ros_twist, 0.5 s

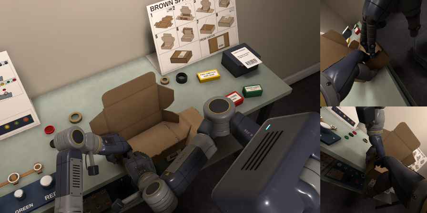R 419 107 861, 29 -2 -96, 95 -8 29, 96, tips 15 -12 123, 22 108 123, 4 107 126, -13 107 121, -28 105 102. L 515 114 825, 4 -7 -100, 8 99 -7, 4, tips 15 -40 123, 21 -59 125, 4 -58 122, -13 -56 121, -27 -58 109. Base. Camera -47 258 1758, 57 -31 -76, -50 -87 -2

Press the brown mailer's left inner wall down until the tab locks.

right_twist: {linear: {x: 0.001, y: -0.008, z: -0.010}, angular: {x: 0.00, y: 0.00, z: 0.00}}
right_gripper: {position: 0.096}
right_thumb: {thumb_x: 0.000, thumb_y: 0.000, thumb_z: 0.000}
right_index: {index_x: -0.004, index_y: -0.004, index_z: 0.000}
right_middle: {middle_x: 0.000, middle_y: 0.000, middle_z: 0.000}
right_ring: {ring_x: 0.000, ring_y: 0.000, ring_z: 0.000}
right_little: {little_x: 0.000, little_y: 0.000, little_z: 0.000}
left_twist: {linear: {x: 0.000, y: 0.000, z: 0.000}, angular: {x: 0.00, y: 0.00, z: 0.00}}
left_gripper: {position: 0.000}
left_thumb: {thumb_x: -0.004, thumb_y: 0.016, thumb_z: 0.007}
left_index: {index_x: 0.001, index_y: -0.010, index_z: 0.003}
left_middle: {middle_x: 0.000, middle_y: -0.005, middle_z: 0.001}
left_ring: {ring_x: -0.003, ring_y: -0.005, ring_z: 0.002}
left_little: {little_x: 0.000, little_y: 0.000, little_z: 0.000}
cmd_vel: {linear: {x: 0.000, y: 0.000}, angular: {z: 0.000}}
